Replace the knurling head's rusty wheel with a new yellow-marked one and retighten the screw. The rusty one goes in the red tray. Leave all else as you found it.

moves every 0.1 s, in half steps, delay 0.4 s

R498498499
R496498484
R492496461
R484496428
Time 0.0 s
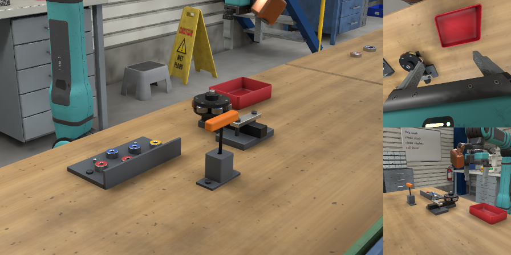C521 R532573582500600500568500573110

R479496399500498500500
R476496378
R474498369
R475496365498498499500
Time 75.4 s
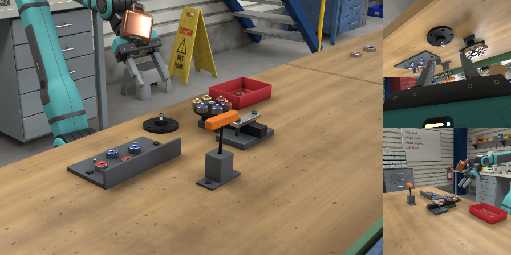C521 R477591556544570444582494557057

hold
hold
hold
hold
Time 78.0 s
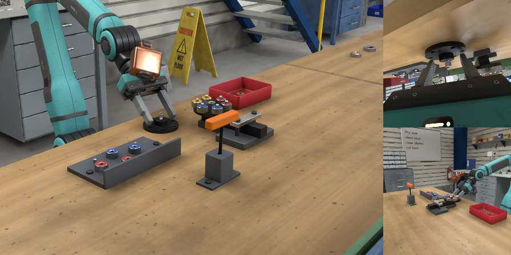C521 R483611545548564440578500562057

R499498502500500500460
R500498500500500500460
R500498500500500500460
R498498499500500500490
R498498499500500500490
R498498501500500500490
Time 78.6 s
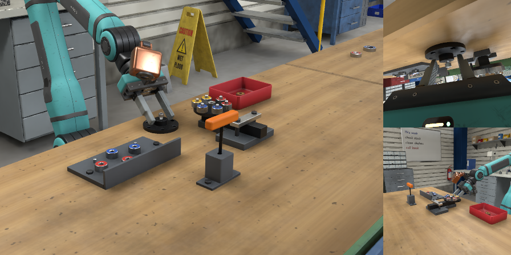C521 R483611545548564440578500562034

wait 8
R499476502
R501454502500498500500
R508422502501494498500
R518402503499492498500
R536392503499490498500
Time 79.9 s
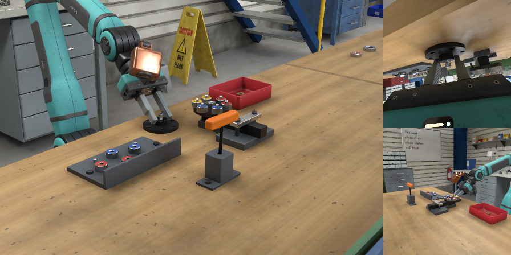C521 R483611545547564440578500562032

R555394504498488499500
R578408504500486500500
R596430504500486500500
R608460505501486498500
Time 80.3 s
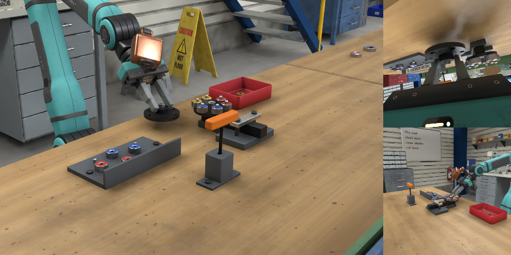C521 R484601545549565441577500564032

R610488506499488498500
R587514506499490498500
R561530505499492498500
R530536504
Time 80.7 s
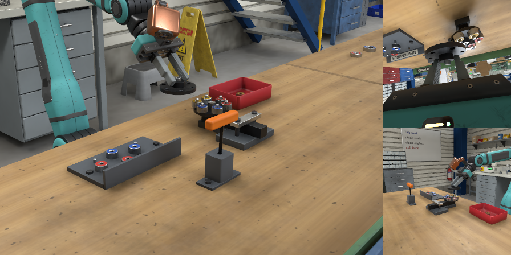C521 R495586545553565445572500569032

R512534503
R501522502
hold
hold
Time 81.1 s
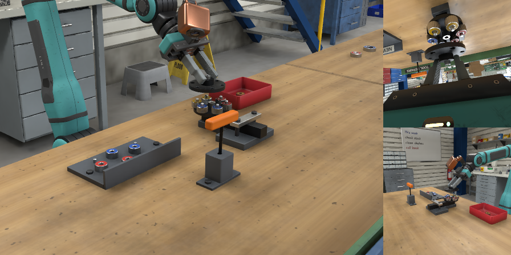C521 R511586546556564448568500574032

hold
hold
R500502500
R500508500
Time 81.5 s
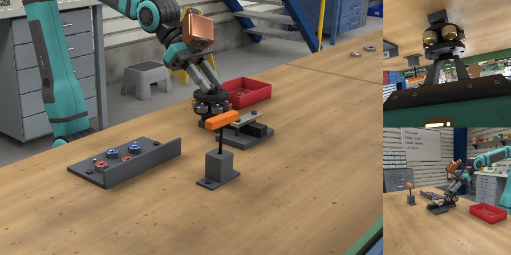C521 R513591546557564449567500574032

R500514500
R499514502
R498510501
hold
hold
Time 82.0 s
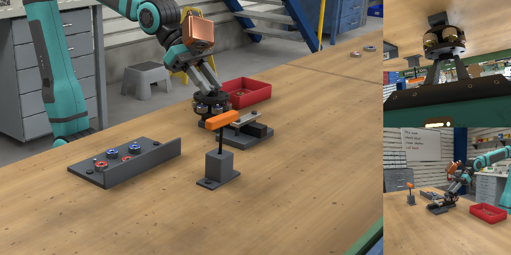C521 R513592546557564449567500574032

hold
R498498501500500500520
hold
hold
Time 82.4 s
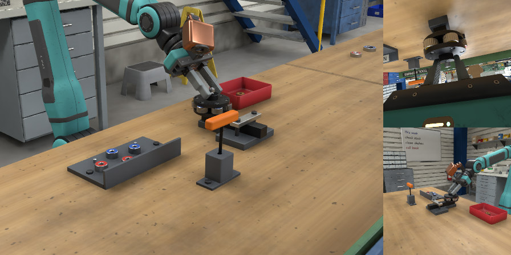C521 R513595546557564448567500574032

hold
hold
hold
R499476502
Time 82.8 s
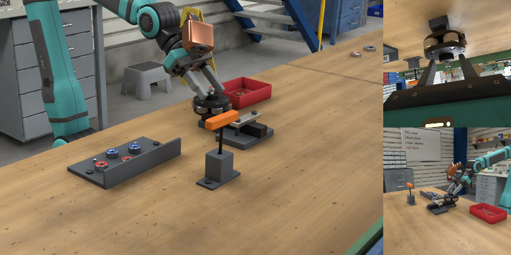C521 R513595546557564449567500574052

R499454498501500502506
R500438477506500508500
R498438452514500516511
R501452418523498524500
R499464392527498532510
R499474376530498537500
R499478369531500539509
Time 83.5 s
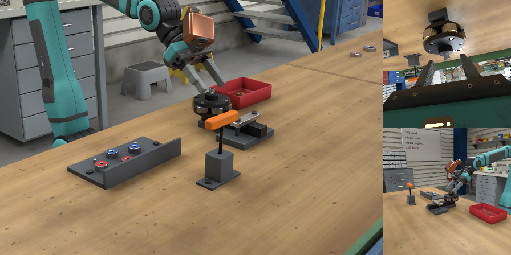C521 R513589545556565449567500574058

R497482369534500538500
R496484371534500538510
R494484370532498537500
R496482371532498537509
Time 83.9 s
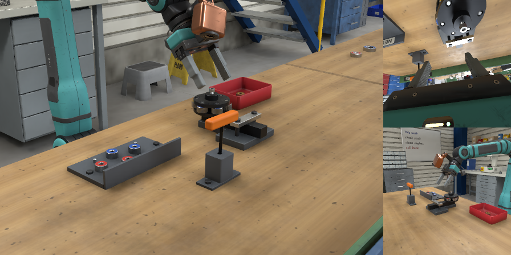C521 R513582529545580460566500575078

R496482373532498537500
R496482379530500537504
R497484400525500531500
R496486427519500523500
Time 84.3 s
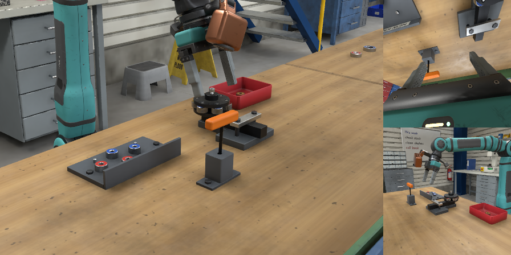C521 R513580507526594478566500576097

R498488460
R498492483
hold
hold
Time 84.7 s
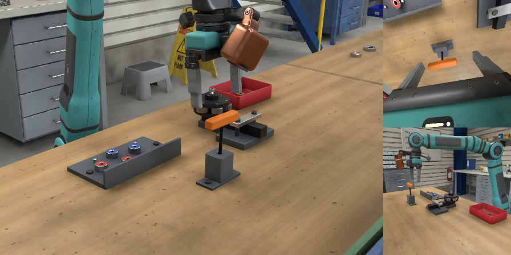C521 R512577486506600495565500576110

hold
R499498502
R499500502
R506514500499500504500
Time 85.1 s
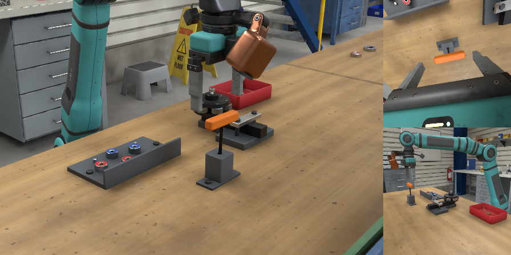C521 R512576481500600500565500576110

R511532499498500506494
R513554497
R509564498497500503495
R504560501
R499548502
R499530502
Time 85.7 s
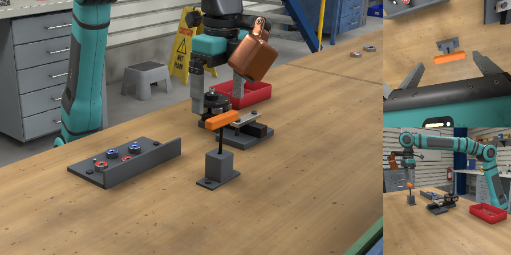C521 R513578480499600500565501576105

hold
hold
R499498504500500500460
R499498504500500500460
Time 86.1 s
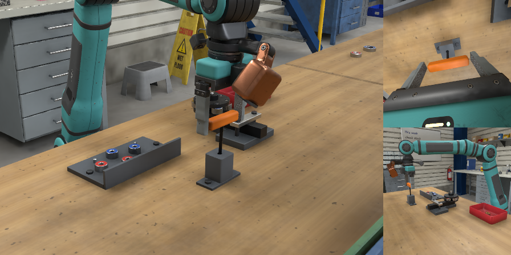C521 R514589480497600499565503576100

R499496504500500500460
R499496502500500500490
R499496502500500500490
R499498502500500500490
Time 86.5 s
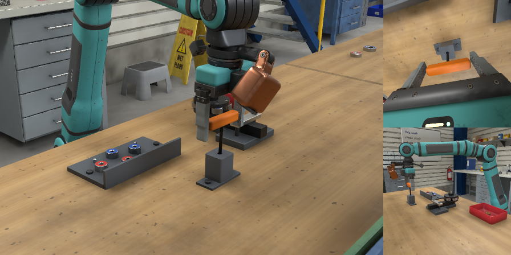C521 R514591480497600498565503576087

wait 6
R501496504
hold
hold
hold
R501472502
R501444502
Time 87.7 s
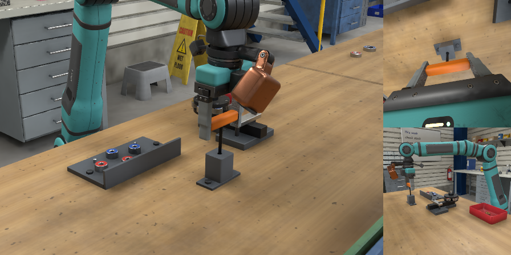C521 R514591480497600499565503576083

R503416503
R502402509500498500500
R503404528500488500500
R501412554502478499500
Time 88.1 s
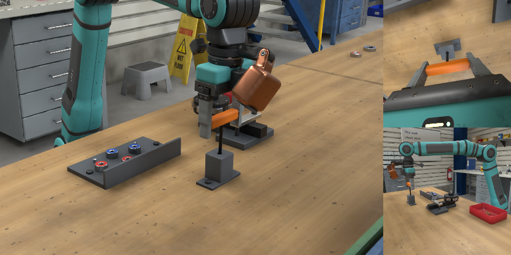C521 R514589480497600499565503576083

R497428582502466499500
R495444600502458499500
R494454612502454499500
R495462616502452499500
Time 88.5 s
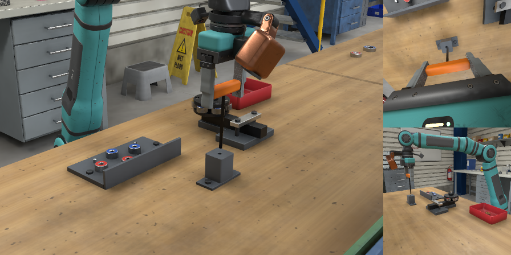C521 R515574482497600498562503578083

R495466616502452499500
R494470618502452499500
R494472618502452499500
R492474620501452498500
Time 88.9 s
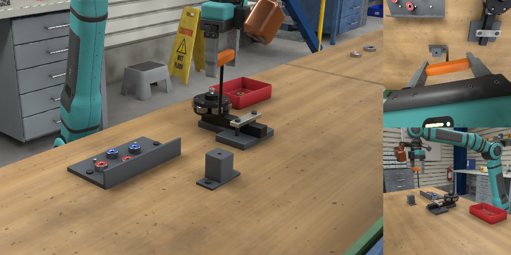C521 R514565498498600499542502591083

R492478618501454498500
R494480618502454499500
R495488616502454499500
R494496610502456499500
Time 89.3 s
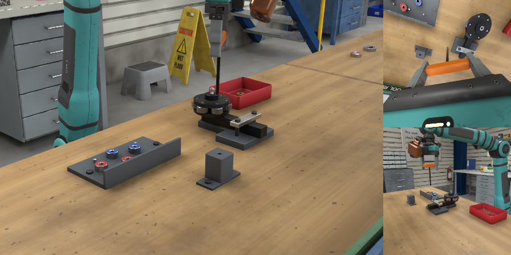C521 R513560518499600499515501599083

R494510587502466499500
R495520559500470500500
R497520528500446500500
R497512512500416500500
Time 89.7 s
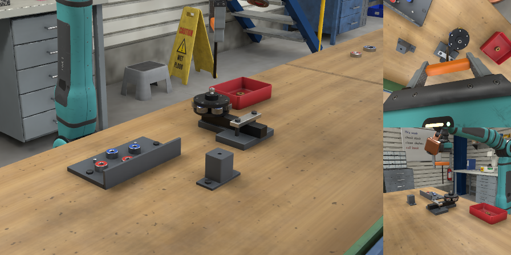C521 R513558535500600500491500600083

R497504503502390501500
R499502502502380501500
R499502502502378501500
R499502502500378500500
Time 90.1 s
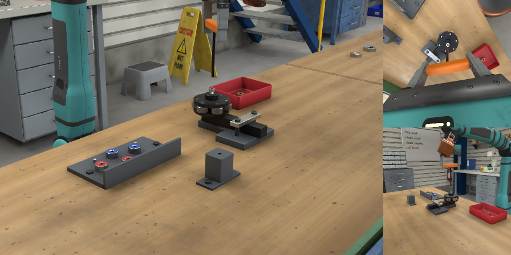C521 R512561547500600500463500593083

R498502501500376500500
R498502501500382500500
R498500501502416501500
hold
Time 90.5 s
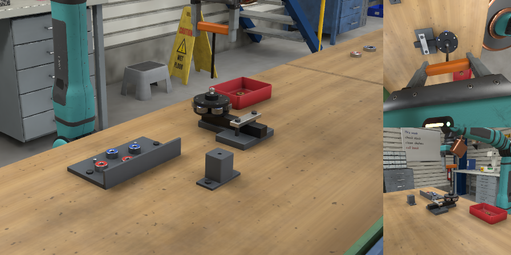C521 R512562547500600500412500548083

R499498502500484500500
hold
hold
hold
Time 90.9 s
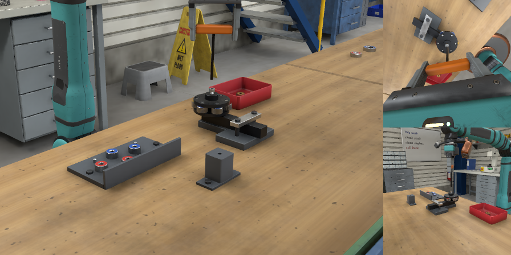C521 R512562547500600500401500490083

R500512500500516500500
R502524499500532500500
R502524499500550500500
R500516500500556500500
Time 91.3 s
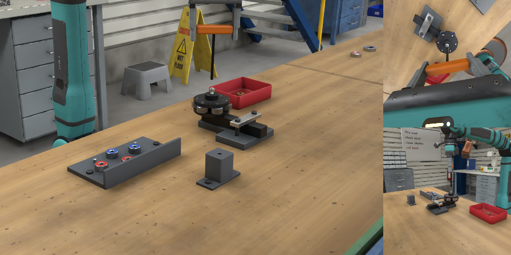C521 R512562547500600500401500486083

R498510499500542500500
R498508501
R498510501
R498510501
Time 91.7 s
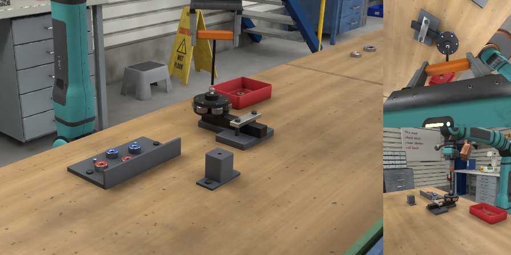C521 R513566546499600500400499505083

hold
hold
R499500502498502499500
hold
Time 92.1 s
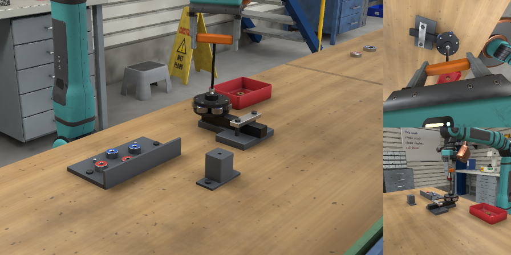C521 R512568546499600500402499519083

hold
hold
R498498499501542498500
R496498499501586498500
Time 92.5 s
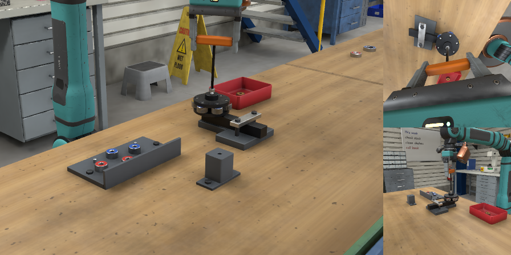C521 R512569546499600500402499519083

R496498499499620498500
R496498501498630499500
R498498501498632499500
R498498501498632499500
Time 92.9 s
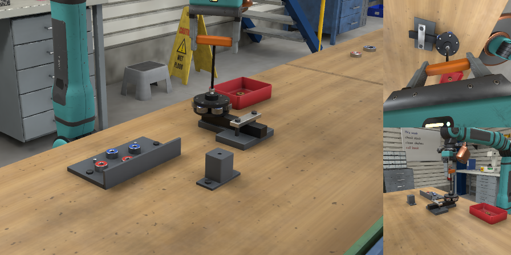C521 R512569546499600500405499531083

R498498501498632499500
R498498501498634499500
R498498501499634498500
R498498501499634498500
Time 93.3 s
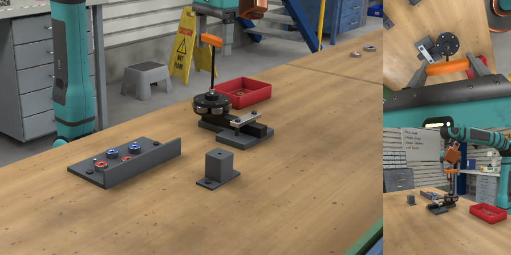C521 R512569546500600501451499587083

R497498503498634499500
R499498504498634499500
R499498504498634499500
R499498502498634499500
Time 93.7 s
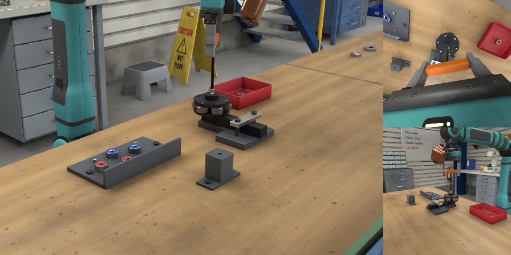C521 R512569547500600501526499597083

R499498502498634499500
R501498502498634499500
R501498502498634499500
R501498502498634499500
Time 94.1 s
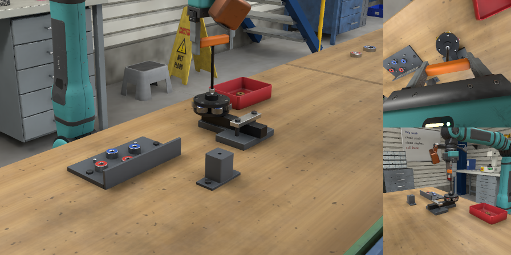C521 R512569547500600500586500550083

R502498501498634499500
R502498501498634499500
R502498501498634499500
R502498501499634498500
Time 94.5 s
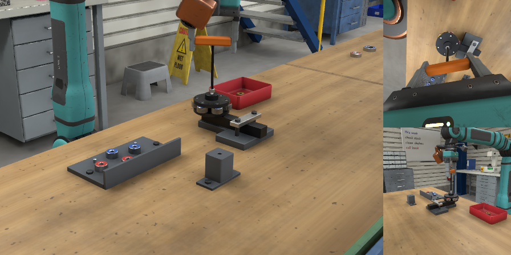C521 R512569547500600500597500475083

R500498500499634498500
R501498498499634498500
R501498498498634499500
R501498498498626499500
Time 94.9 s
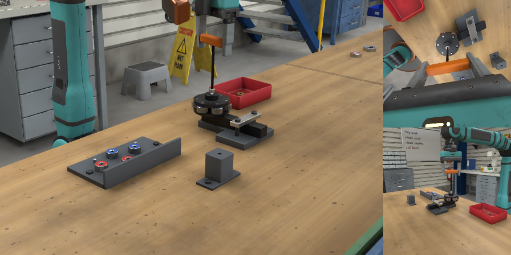C521 R512569547500600500551500414083

R501498498498590499500
R500498500499548498500
hold
hold
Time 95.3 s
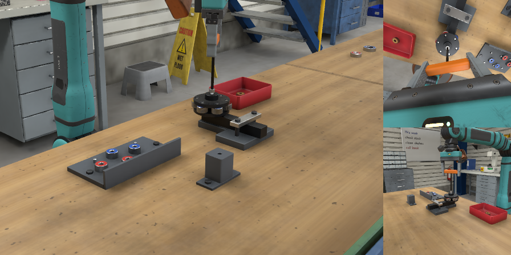C521 R512569547500600500476500403083

hold
hold
R500488500498490499500
R498480499498474499500
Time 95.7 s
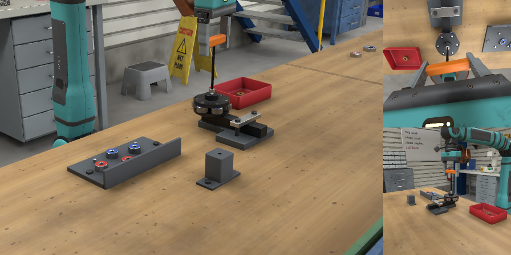C521 R512569547500600500448500415083

R498480501498438499500
R498488501499402498500
R497494503500376500500
R497496503500366500500
R497496503499364502500
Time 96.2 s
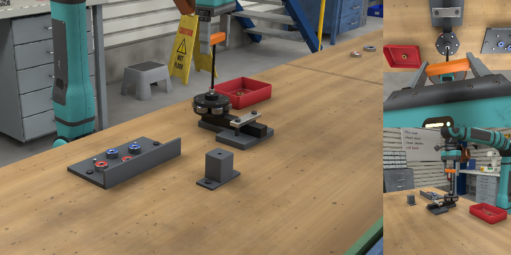C521 R513567547500600500455500411083

R495496503499364502500
R496498501499364502500
R496498501500364500500
R496498501500362500500
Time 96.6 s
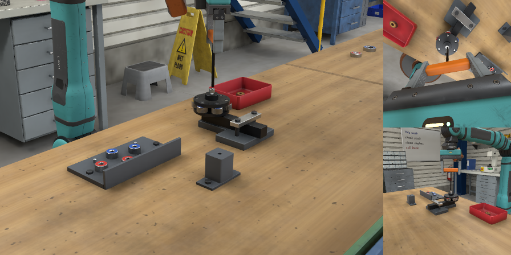C521 R512567547500600500523500403083

R496498501500362500500
R496498499500362500500
R498498499500362500500
R498496499501362498500
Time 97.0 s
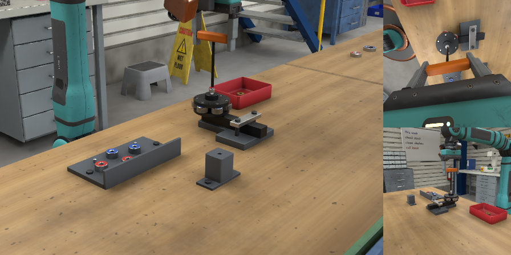C521 R512567547500600500585500448083

R498496499501362498500
R498496499501362498500
R498498499500362500500
R500498500500362500500
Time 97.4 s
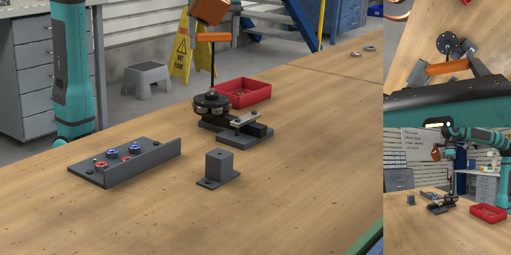C521 R512567547500600500597500526083

R500498500500362500500
R500498500500362500500
R500498500500362500500
R500498500500362500500
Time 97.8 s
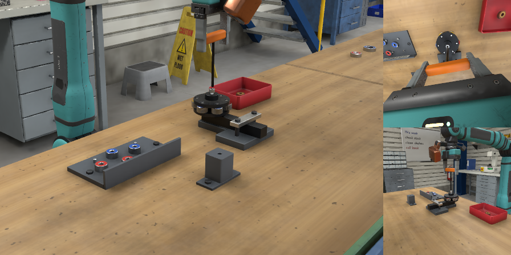C521 R512567547500600500549500587083

R500498500502362501500
R500496500502362501500
R501496502502362501500
R501496502500362500500
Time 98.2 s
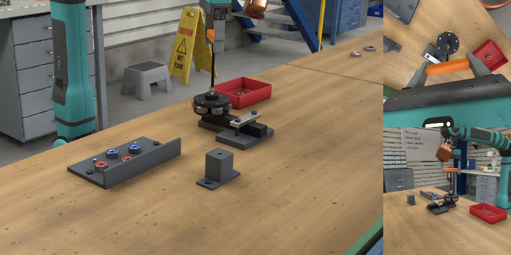C521 R512567546500600500481500598083

R501498502500368500500
R499502502500406500500
R498508501500448500500
R498512501
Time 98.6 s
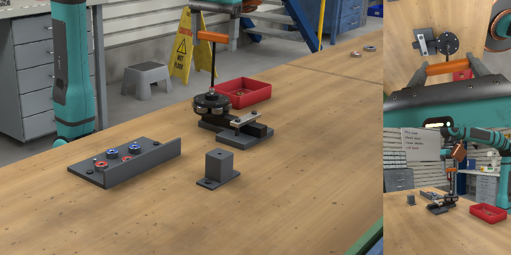C521 R512567546500600500411500545083

R498510501
R499506502
hold
hold
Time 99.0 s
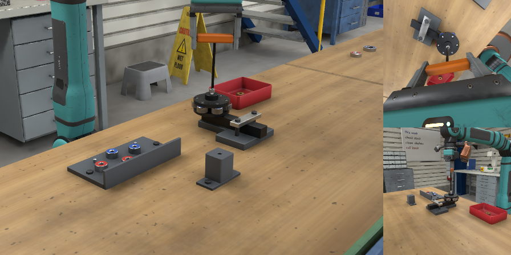C521 R513568546500600500400500496083

hold
R498498499500546500500
R498498499500590500500
R496498499498626499500
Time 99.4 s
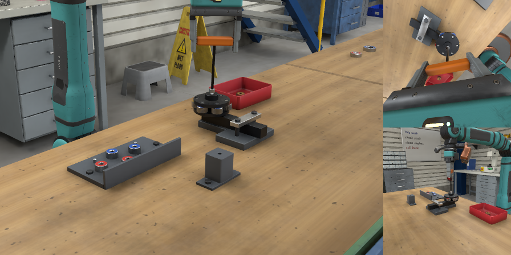C521 R513569547499600500400499495083

R496498501498636499500
R496498501496640499500
R496498501498640499500
R498498501498640499500
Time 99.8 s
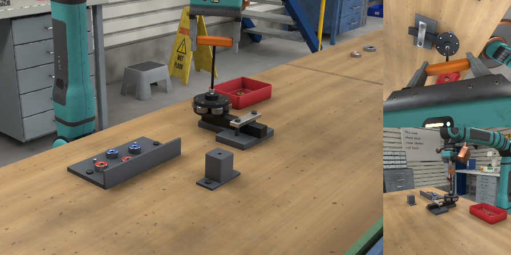C521 R512569546499600501403499525083

R498498501499640498500
R497498503496640499500
R497498503496640499500
R497498503498640499500
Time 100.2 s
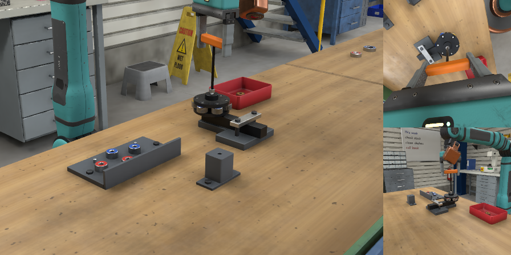C521 R512569546499600501451499587083

R498498501499640498500
R499498502499640498500
R499498502498640499500
R499498502498640499500
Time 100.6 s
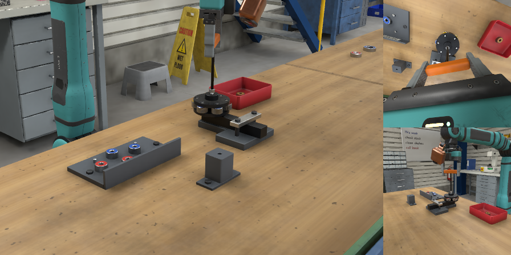C521 R512569547500600500530500595083

R499498502498640499500
R501498502498640499500
R501498502498640499500
R501498502498642499500
